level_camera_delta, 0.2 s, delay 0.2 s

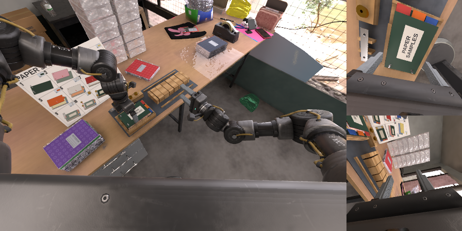R 45 492 434, -66 0 75, 0 -100 0, 60. L -225 583 370, 0 100 0, 73 0 -68, 107. Base. Camera 1426, 0 85 52, 100 0 0

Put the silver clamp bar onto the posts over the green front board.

R500500500 L478479520500406500439 B500500500
